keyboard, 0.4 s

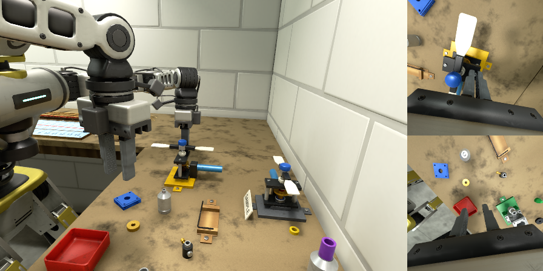R -140 190 356, 0 100 0, 89 0 -46, 32. L -49 272 660, 0 100 -9, 6 9 99, 5. Base. Camera 1210, 1 33 94, 100 -3 0

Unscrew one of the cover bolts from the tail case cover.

L> s1 i1 q51 j5 x5
